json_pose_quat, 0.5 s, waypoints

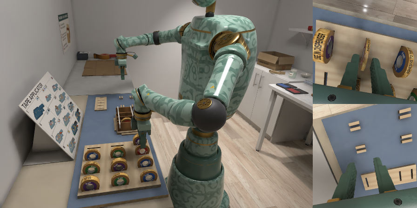R 430 -364 176, -1 -1 -100, -4 100 -1, 30. L 368 236 85, 0 0 -100, -4 100 0, 20. Base. Camera 448 947 602, -17 -89 -43, -99 17 4
{"right": {"position": [0.430, -0.364, 0.176], "rotation": [0.005, 0.019, -1.000, 0.004], "gripper": 0.030}, "left": {"position": [0.368, 0.236, 0.085], "rotation": [0.001, -0.022, 1.000, 0.002], "gripper": 0.020}, "base": [0.000, 0.000, 0.000]}

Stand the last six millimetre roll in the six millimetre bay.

{"right": {"position": [0.430, -0.364, 0.175], "rotation": [0.007, 0.023, -1.000, 0.002]}, "left": {"rotation": [0.001, -0.023, 1.000, 0.005], "gripper": 0.006}, "base": [0.000, 0.000, -0.001]}
